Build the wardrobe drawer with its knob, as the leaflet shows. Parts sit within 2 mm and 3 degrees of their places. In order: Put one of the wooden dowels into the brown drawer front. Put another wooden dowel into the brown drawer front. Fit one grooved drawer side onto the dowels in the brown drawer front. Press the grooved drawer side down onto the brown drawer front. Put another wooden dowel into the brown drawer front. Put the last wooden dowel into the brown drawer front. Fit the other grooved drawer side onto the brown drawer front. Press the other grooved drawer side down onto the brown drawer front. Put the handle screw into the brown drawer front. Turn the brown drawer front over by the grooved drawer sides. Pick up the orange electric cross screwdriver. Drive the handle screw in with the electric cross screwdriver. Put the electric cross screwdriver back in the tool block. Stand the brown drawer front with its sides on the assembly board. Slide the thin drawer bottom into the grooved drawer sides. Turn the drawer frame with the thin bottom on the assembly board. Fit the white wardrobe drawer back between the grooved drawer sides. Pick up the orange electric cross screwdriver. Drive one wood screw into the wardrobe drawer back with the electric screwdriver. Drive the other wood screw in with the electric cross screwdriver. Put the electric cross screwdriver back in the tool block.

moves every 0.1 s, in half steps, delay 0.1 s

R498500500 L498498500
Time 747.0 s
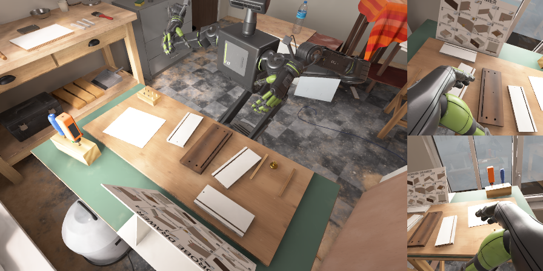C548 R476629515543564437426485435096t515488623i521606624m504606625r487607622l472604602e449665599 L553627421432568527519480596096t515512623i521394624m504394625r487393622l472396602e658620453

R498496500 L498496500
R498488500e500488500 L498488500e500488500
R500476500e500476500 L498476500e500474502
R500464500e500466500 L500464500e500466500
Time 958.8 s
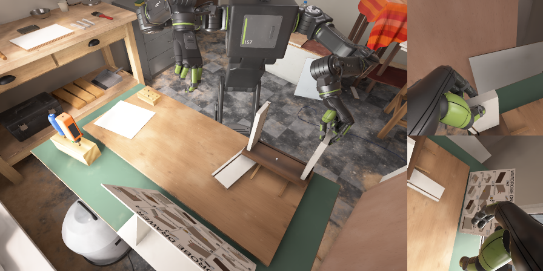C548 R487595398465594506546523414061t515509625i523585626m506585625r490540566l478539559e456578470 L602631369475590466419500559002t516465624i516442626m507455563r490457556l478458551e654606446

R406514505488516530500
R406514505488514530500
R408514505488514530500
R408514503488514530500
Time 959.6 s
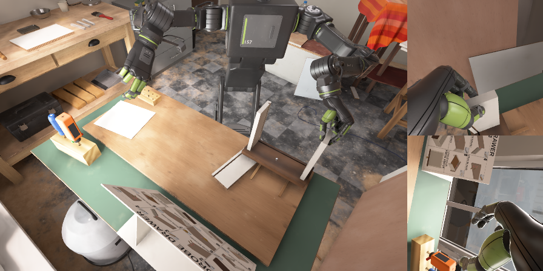C548 R444602398429570503515519403061t515509625i523585626m506585625r490540566l478539559e444584485 L602631369475590466419500559001t516465624i516442626m507455563r490457556l478458551e654606446

R422556503490512526500e484530528
R424568503490510524500e486528526
R428574503490510524500
R428574503490512524500
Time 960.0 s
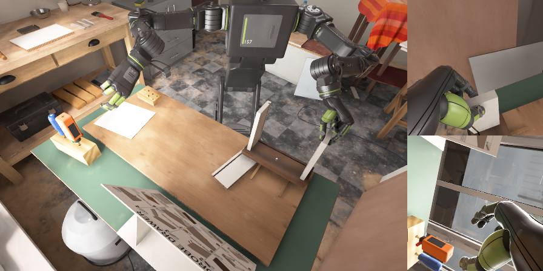C548 R425615398417556505502512401061t515509625i523585626m506585625r490540566l478539559e440590491 L602631369475590466419500559001t516465624i516442626m507455563r490457556l478458551e654606446

R430574503490512524500
R430576501490510524500
R430572501490508522500
R432564503492508518500
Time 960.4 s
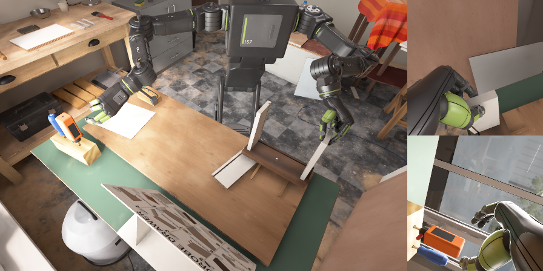C548 R409632398409541509492504400061t515509625i523585626m506585625r490540566l478539559e439596493 L602631369475590466419500559001t516465624i516442626m507455563r490457556l478458551e654606446

R440550505494506512500
R448534505496504508500
R464518506
R480506506
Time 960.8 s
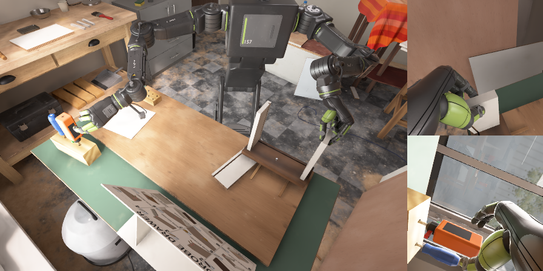C548 R395642399407534512487499401061t515509625i523585626m506585625r490540566l478539559e440601491 L602631369475590466419500559001t516465624i516442626m507455563r490457556l478458551e654606446

R492500504
hold
hold
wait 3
R506494502
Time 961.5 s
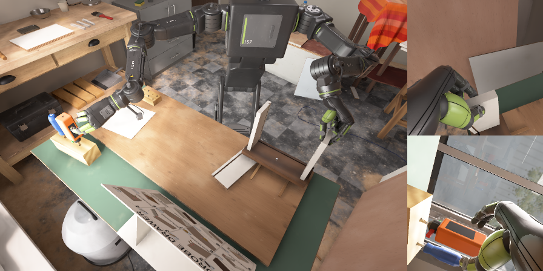C548 R393643399407534511487499401061t515509625i523585626m506585625r490540566l478539559e440602491 L602631369475590466419500559001t516465624i516442626m507455563r490457556l478458551e654606446

hold
hold
hold
R498498502
R492502500500500502500
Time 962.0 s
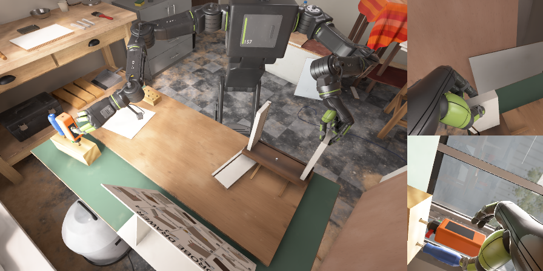C548 R393643399407534511487499401061t515509625i523585626m506585625r490540566l478539559e440602491 L602631369475590466419500559001t516465624i516442626m507455563r490457556l478458551e654606446

R482506498
R474508498
R472510498500498500500e506500486
R472510498
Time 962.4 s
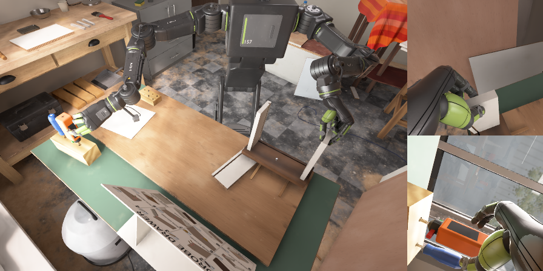C548 R388646398406534511488499401061t515509625i523585626m506585625r490540566l478539559e441603489 L602631369475590466419500559001t516465624i516442626m507455563r490457556l478458551e654606446

R474508500
R478508502
R482504504
R484502504
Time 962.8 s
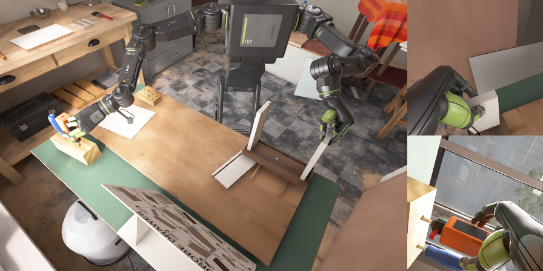C548 R383648397406534511488499401061t515509625i523585626m506585625r490540566l478539559e442603488 L602631369475590466419500559001t516465624i516442626m507455563r490457556l478458551e654606446

R488500504
R494500504
hold
R496498506
